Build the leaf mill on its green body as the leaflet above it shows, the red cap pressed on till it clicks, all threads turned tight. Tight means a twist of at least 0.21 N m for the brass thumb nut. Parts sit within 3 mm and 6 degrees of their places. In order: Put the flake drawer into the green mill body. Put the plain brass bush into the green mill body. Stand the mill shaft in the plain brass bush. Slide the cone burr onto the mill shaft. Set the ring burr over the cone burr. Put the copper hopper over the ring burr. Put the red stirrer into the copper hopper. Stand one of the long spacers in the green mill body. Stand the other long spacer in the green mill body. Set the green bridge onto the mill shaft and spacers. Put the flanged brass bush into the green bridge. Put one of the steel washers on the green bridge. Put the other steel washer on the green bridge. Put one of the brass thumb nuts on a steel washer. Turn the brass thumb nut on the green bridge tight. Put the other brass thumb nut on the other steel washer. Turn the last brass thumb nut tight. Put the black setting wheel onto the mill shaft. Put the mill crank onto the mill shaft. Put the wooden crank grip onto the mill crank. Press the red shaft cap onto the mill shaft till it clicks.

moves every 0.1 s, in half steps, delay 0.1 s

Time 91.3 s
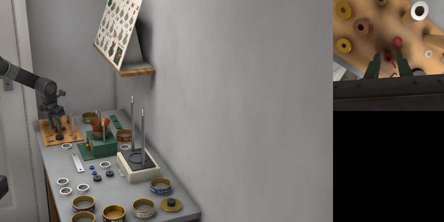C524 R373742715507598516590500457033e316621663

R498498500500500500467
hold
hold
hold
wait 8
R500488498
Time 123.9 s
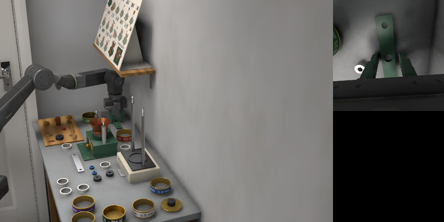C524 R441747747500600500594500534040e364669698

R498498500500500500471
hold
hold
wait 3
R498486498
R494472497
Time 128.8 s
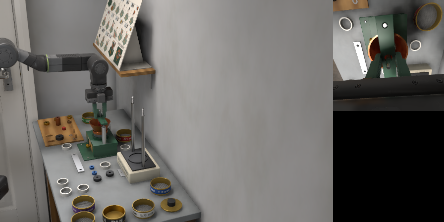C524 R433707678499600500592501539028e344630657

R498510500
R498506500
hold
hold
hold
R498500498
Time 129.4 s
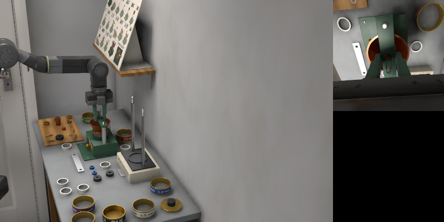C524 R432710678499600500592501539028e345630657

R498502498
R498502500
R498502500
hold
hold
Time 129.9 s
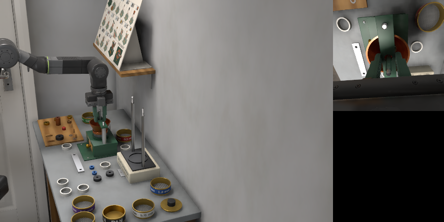C524 R432711678499600500592501539028e345630657

R498500500500500500512
hold
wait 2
R498496498
R498486498
R496470500
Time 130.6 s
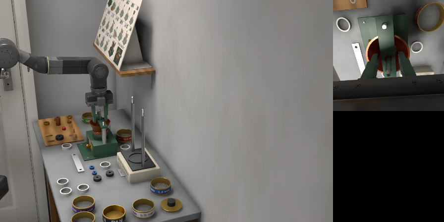C524 R432711678499600500592501539040e345630657

R491448509502500500500
R482434522
R463452548504500502500
R447486572506500503500
R442516580508500503500
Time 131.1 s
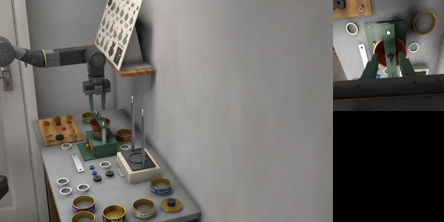C524 R427699686499600502592500539040e339627658

R440532581508500503500
R440536579508500503500
R440538579508500503500
R442538578508500503500
R442538578510500503500
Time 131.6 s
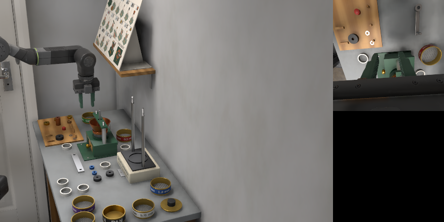C524 R411708708496599510592500539040e332626664

R442536578510500503500
R440536579508500503500
R440538579508500503500
R442538578508500503500
R442536578508500503500
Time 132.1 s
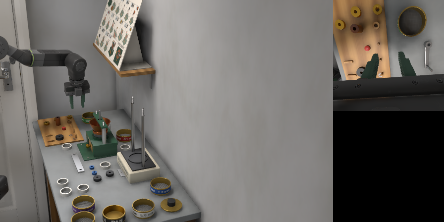C524 R396718728493598517592500539040e329627669

R442538576508500503500
R449542568508500503500
R459544553506500503500
R477538529504500502500
R491528509
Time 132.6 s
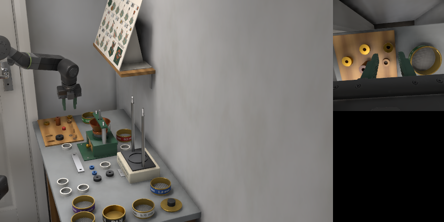C524 R382731749490597523592501539040e328630680

R498514500
hold
hold
hold
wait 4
R500506498
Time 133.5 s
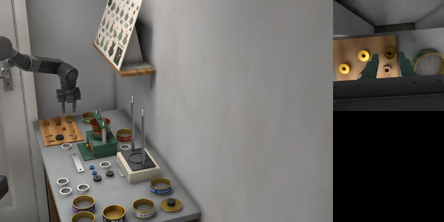C524 R382734749490597524592500539040e328631681

R500516500
R500524500
R500528500
R500524500
R498514500
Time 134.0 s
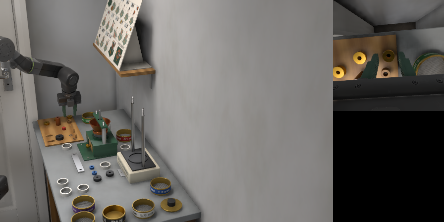C524 R382741750490597523592500539040e330633683

R498506498
hold
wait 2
R498498500500500500460
hold
hold
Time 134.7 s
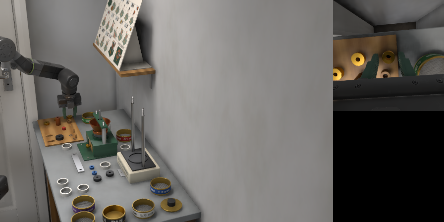C524 R382742750490597523592500539040e330633684

hold
hold
hold
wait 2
R500486498
R503472492
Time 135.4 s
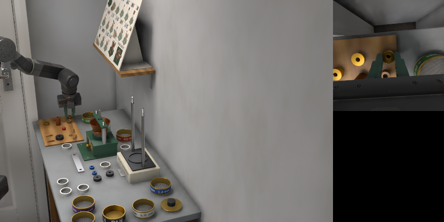C524 R382742750490597523592500539023e330633683

R517460470502504500500
R533454448502506500500
R543450435500506500500
R549448429498506500500
R551446426498508500500
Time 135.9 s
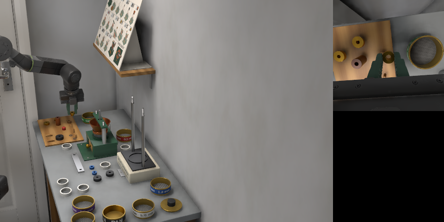C524 R389731740491596525594500535023e330629675

R551446426500508500500
R549446427500508500500
R549446427500508498500
R548448425500508498500
R551446426500508500500
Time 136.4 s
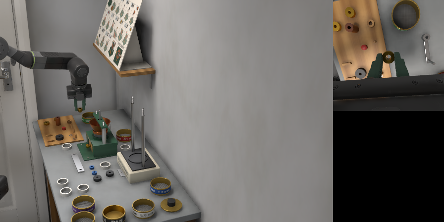C524 R404715718493596525596500527023e331625662

R551446426498506500500
R551448426498506500500
R549448427500508500500
R549446427500508500500
R549446427500508500500
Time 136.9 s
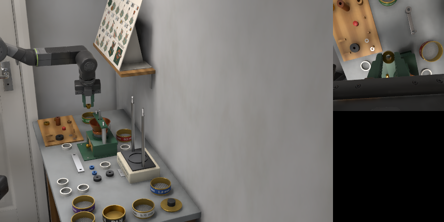C524 R418702699494597526598500521023e335625656

R549448429500508500500
R545452433500508498500
R540458442500506498500
R524480461500504500500
R510504483
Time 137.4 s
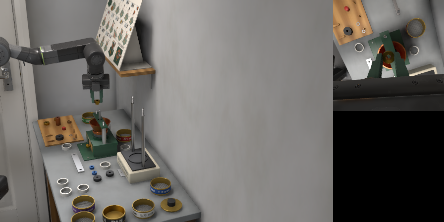C524 R432688679496596526599500514023e342627650

R502508496
hold
hold
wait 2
R498500500
hold
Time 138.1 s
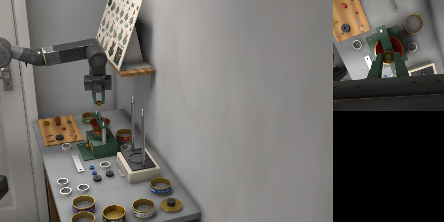C524 R432690678496596526599500513023e342627650

hold
hold
R498510500
R498522500
R498526500
R498526500
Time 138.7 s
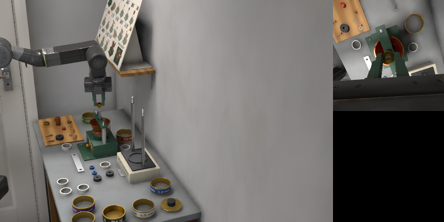C524 R432693678496596526599500513023e343627650

R498520498
R498512498
hold
hold
hold
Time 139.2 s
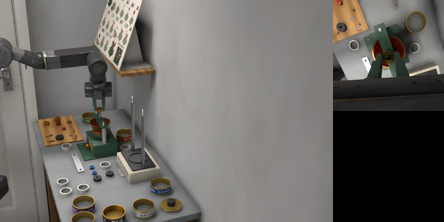C524 R432697678496596526599500513023e343628650

R498506500
R498516500
R498528500
R498534500
R498530498
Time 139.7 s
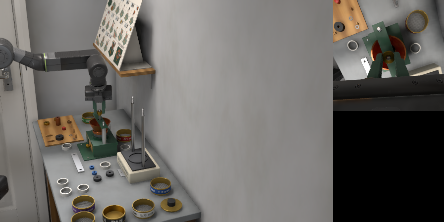C524 R432703678496596526599500513023e344628650

R498520498
R498514500
R498508500
hold
R498500498
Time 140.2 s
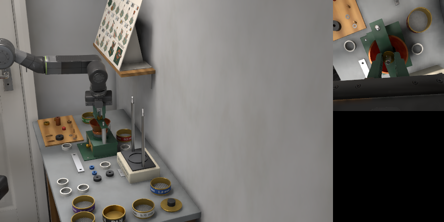C524 R432707678496596526599500513023e345628651

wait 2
R498500500
R498502500
R498504500
R498504500
R498502500
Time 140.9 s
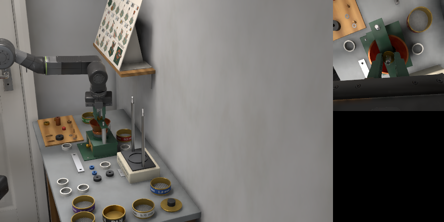C524 R432708678496596526599500513023e345629651

hold
hold
R498500500500500500516
hold
hold
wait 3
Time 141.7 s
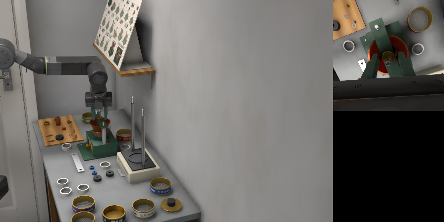C524 R432709678496596526599500513039e345629651

R498492500
R498480500
R492466517498508500500
R484458542496520498500
R464462558492530499500
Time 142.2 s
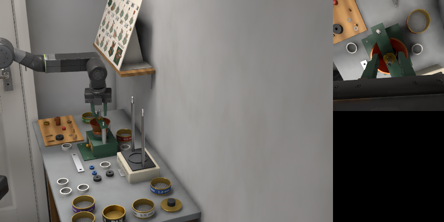C524 R431703681497597525600500509039e343628651

R438476559490540501500
R421500551488548501500
R416524539484558504500
R424548526485560506500
R439572516486554505500
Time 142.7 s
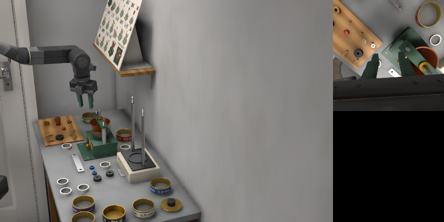C524 R411705695505599511591500459039e326622655

R451588509490550505500
R456594507493546507500
R462590504493540507500
R466586504495536507500
R472568505496528504500
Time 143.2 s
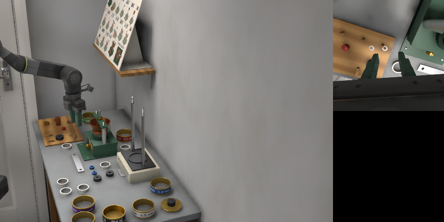C524 R400730697501600501567500425039e328624661

R484544502498516502500
R492522499
R496508498
R498500500500500500500
hold
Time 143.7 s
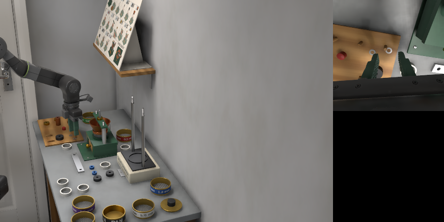C524 R398737697500600500561500421039e330625663

hold
R500508500500500500491
R500520500
R500528500
R498528498
R498524498
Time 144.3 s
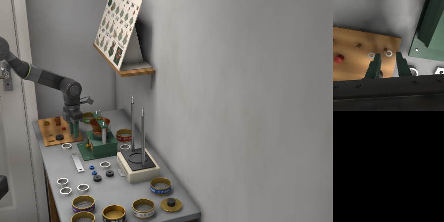C524 R399742698500600500561500421030e333627666

R498516500
R500506500
R498502500
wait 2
R498502500500500500497
hold
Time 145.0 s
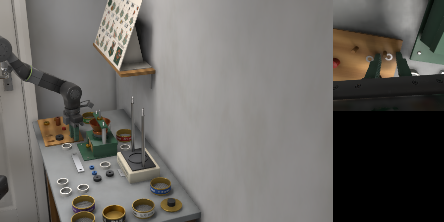C524 R399745697500600500561500421030e334627666

hold
R498502500500500500497
hold
R500502500500500500497
hold
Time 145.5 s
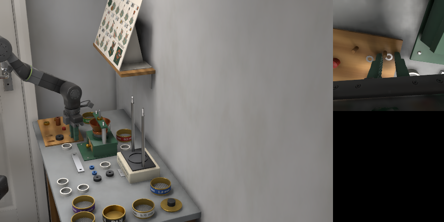C524 R399745698500600500561500421021e334627666

R498502500500500500497
hold
R498502498500500500497
hold
R500502498500500500497
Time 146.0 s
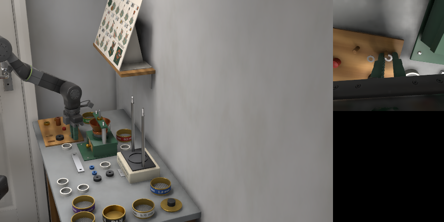C524 R399745698500600500561500421015e334627666

hold
R500502498500500500497
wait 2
R500490498
R498472496
R494444483
R493422469
R500408466
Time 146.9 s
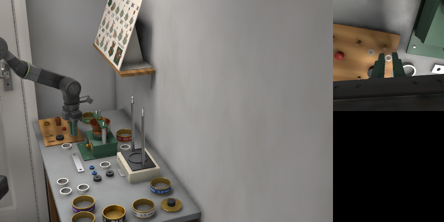C524 R398734694500600500561500421015e328624661

R515402470
R538406482
R560416494
R575428502
R581434508
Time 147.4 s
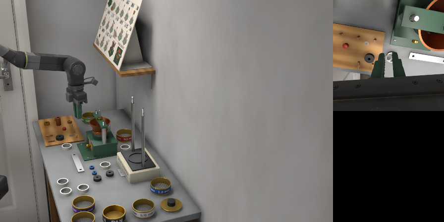C524 R411709690500600500561500421015e329623657

R580440512
R570450511
R545476507
R522502502
hold
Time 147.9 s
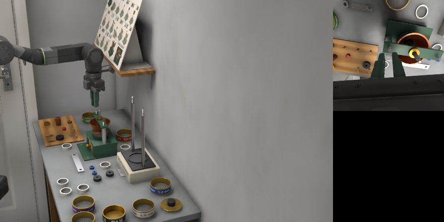C524 R426700692500600500561500421014e340628661

R500502500
hold
hold
R500508502
R500516502
R500518502
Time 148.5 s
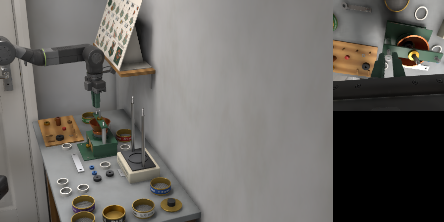C524 R427702693500600500561500421014e341629662

R500514500
R500512500
R498508498
R498504498
hold
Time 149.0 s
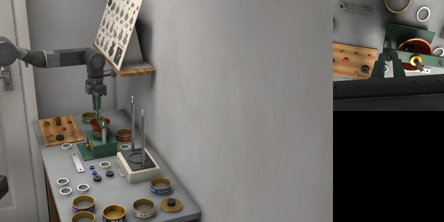C524 R427705693500600500561500421015e341629662

hold
hold
R498508500
R498516500
R498516500
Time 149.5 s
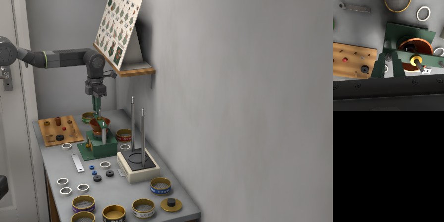C524 R427707693500600500561500421014e342630662

R498510500
R498506500
hold
hold
R498500500500500500510
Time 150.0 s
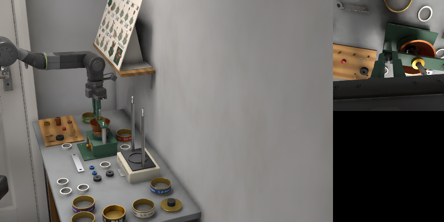C524 R427709693500600500561500421015e342630662

hold
hold
hold
hold
hold
R498492498
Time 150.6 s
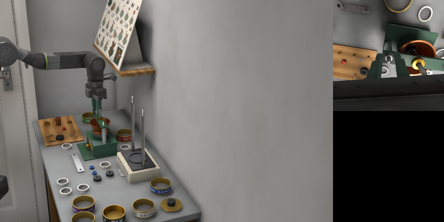C524 R427709693500600500561500421025e342630662

R498480500
R484466504
R461456512
R438470521
R418506527
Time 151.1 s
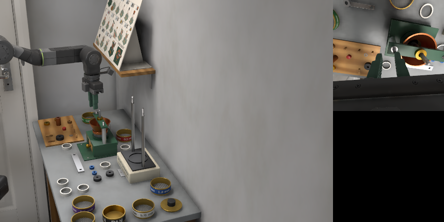C524 R419702696500600500561500421025e335626661

R409532532
R409542532
R420550526
R436560523
R452568517
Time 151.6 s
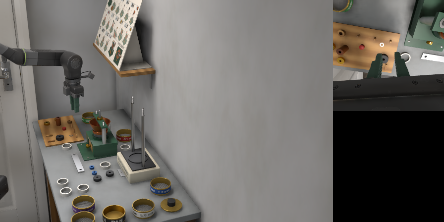C524 R397715704500600500561500421025e323622660

R467570511
R481570506
R490568501
R496558498
R498542498
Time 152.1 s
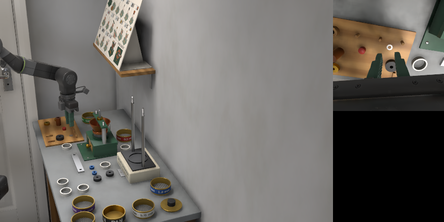C524 R393734705500600500561500421025e327624665

R498524498
R498508500
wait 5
R498498498
hold
hold
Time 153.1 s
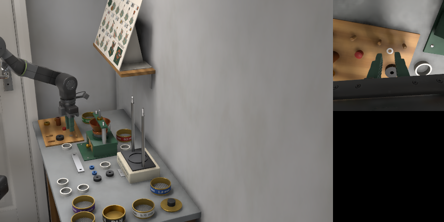C524 R392737705500600500561500421025e328625666

R500500498500492500506
R500504496500482500500
R500508496500470500500
R502514496500462498500
R502524496502472498500
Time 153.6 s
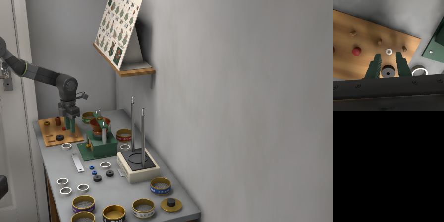C524 R393739705500600500576500435031e329626667

R498530498500488500500
R498524500
R498516500
R498508498
hold
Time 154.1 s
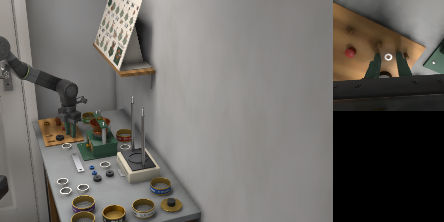C524 R393745705500600500580500440031e331627669

hold
R498502498500500500497
hold
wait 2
R498502498500500500497
hold
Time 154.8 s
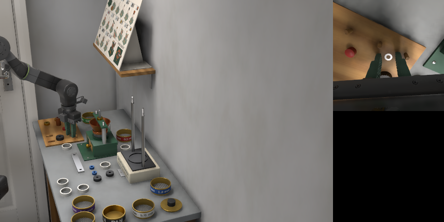C524 R393745705500600500580500440025e331627669

R498502498500502500497
hold
R498502498500500500497
hold
R498502498500500500497
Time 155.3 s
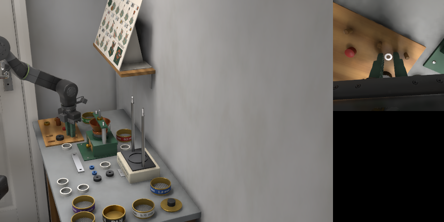C524 R393745705500600500580500439019e331627669

hold
R498502498500500500497
hold
R498502500500500500497
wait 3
R500490500
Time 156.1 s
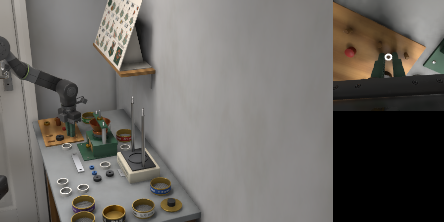C524 R393745704500600500580500440015e331627669

R500474496
R504450477
R509434455
R513432434
R518436422
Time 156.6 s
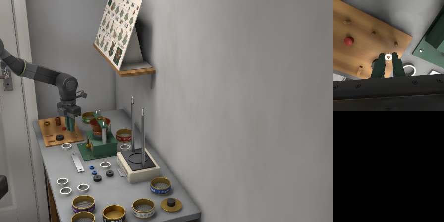C524 R395732696500600500580500440015e326623660

R528436421
R540438423
R553440432
R564442441
R573446450
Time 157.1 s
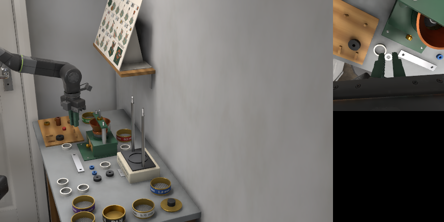C524 R406716677500600501580501440015e324621652

R580450459
R585452465
R587452467
R583456469
R572464474
